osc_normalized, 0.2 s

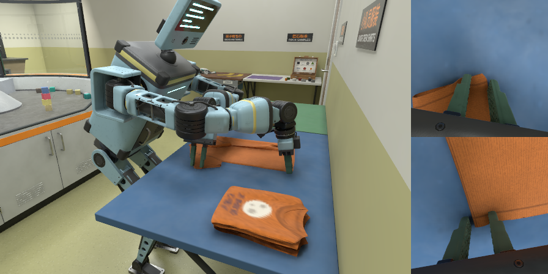R 687 -140 15, 21 4 -98, -6 100 2, 26. L 372 -231 17, 1 -35 -94, -100 -5 1, 25. Base. Camera 705 -1007 439, -34 87 -35, 93 36 0

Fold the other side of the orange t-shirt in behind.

[0.000, 0.001, -0.002, 0.007, 0.010, 0.000, 0.61, 0.000, 0.000, 0.000, -0.004, -0.007, 0.000, 0.63, 0.000, 0.000, 0.000]
